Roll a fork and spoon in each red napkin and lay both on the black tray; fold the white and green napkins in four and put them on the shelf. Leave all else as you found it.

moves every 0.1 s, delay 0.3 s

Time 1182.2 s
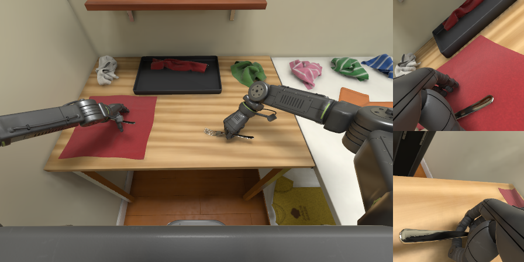C557 R537644336500600500416500446000t515533590i517542591m506538554r492535548l482535544e596574296 L426644356507600502501502400081t512509603i518412604m503411605r490411602l477414587e385563278 E500557

L531499499t502499500m501502501
L531499499t501500500
L533499499t499501500m500501500
L534499499
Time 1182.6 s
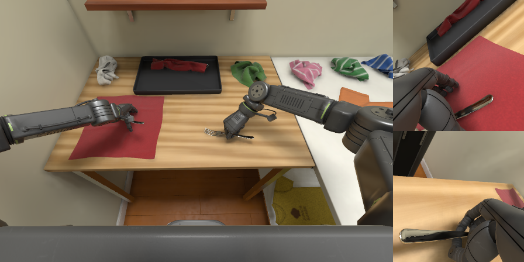C557 R537644336500600500416500446000t515533590i517542591m506538554r492535548l482535544e596574296 L435644356507600502501502400081t513508603i518412604m503411605r490411602l477414587e387565280 E500557

L534499500
L534499500m500499500
L534500499
L534500499
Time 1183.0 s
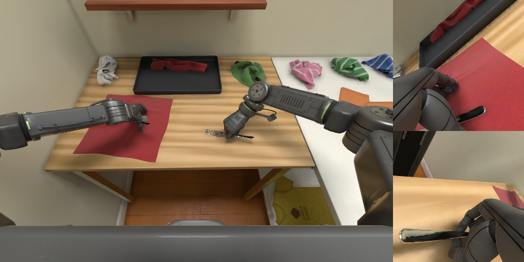C557 R537644336500600500416500446000t515533590i517542591m506538554r492535548l482535544e596574296 L446643356507600502501502400081t513509603i518412604m504413605r490411602l477414587e391567285 E500557

L534501499
L533501499
L532501499
L530501499
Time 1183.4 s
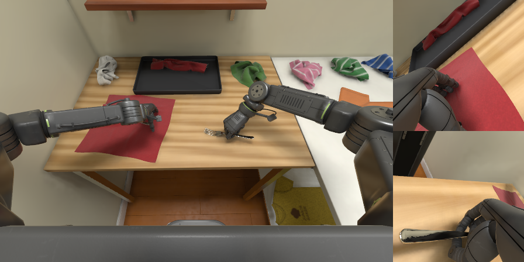C557 R537644336500600500416500446000t515533590i517542591m506538554r492535548l482535544e596574296 L458644356507600502501502400081t512509603i518412604m503412605r490411602l477414587e397571290 E500557

L529500499
L527499499m500501500
L525499499t501500500
L523499500
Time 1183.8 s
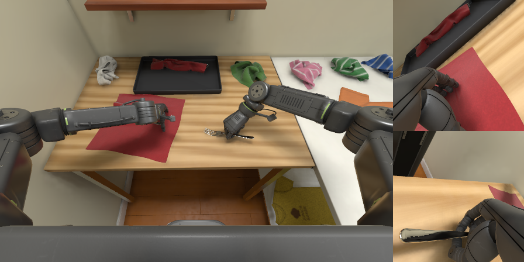C557 R537644336500600500416500446000t515533590i517542591m506538554r492535548l482535544e596574296 L470644356507600502501502400081t512509603i518412604m503411605r490411602l477414587e405574295 E500557

L520500499
L518500499
L514500499
L510500499
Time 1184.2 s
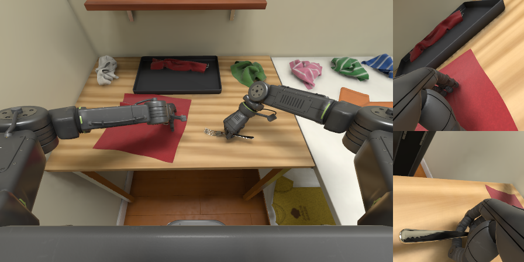C557 R536644336500600500416500446000t515533590i517542591m506538554r492535548l482535544e596574296 L478644356507600502501502400081t513509603i518412604m503412605r490411602l477414587e411576298 E500557

hold
L502500499
hold
Lm501501501
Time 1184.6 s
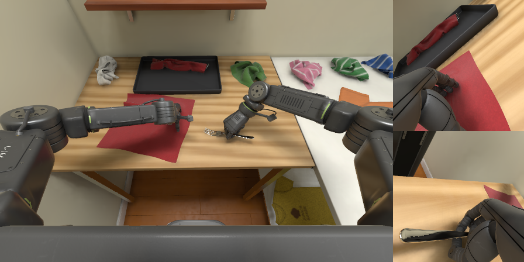C557 R536644336500600500416500446000t515533590i517542591m506538554r492535548l482535544e596574296 L482644356507600502501502400081t513510603i518412604m503412605r490411602l477414587e414577300 E500557

hold
R502500499
R506500499
R511500499 L500501499
R515499499
R518499498
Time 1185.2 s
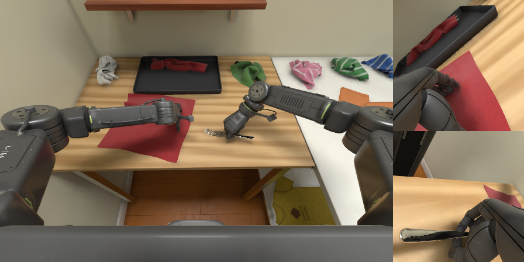C557 R537644336500600500416500446000t515533590i517542591m506538554r492535548l482535544e596574296 L482644356507600502501502400081t513510603i518412604m503412605r490411602l477414587e414577300 E500557

R519500498
R516500498
R512500499
R508499499e502496500 L499501499
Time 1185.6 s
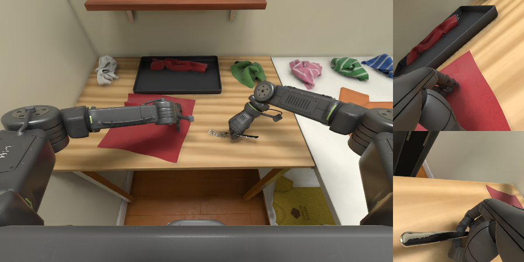C557 R542644336500600500416500446000t515533590i517542591m506538554r492535548l482535544e598574294 L482644356507600503501503400081t513510603i518412604m503412605r490411602l477414587e414577300 E500557

hold
Lt500499500
hold
Lm501501500
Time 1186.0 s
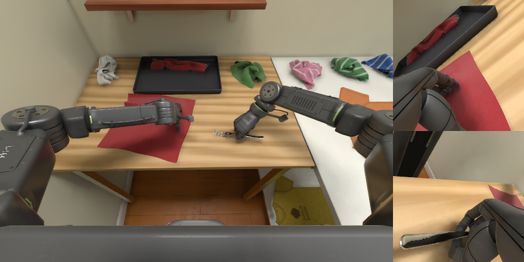C557 R546644336500600500416500446000t515533590i517542591m506538554r492535548l482535544e601573293 L482644356507600503501503400081t513510603i518412604m503412605r490411602l477414587e414577300 E500557

hold
Lt499499500
L500501499
Lt500498500m500501500
Lt500497500
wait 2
Lm500501501
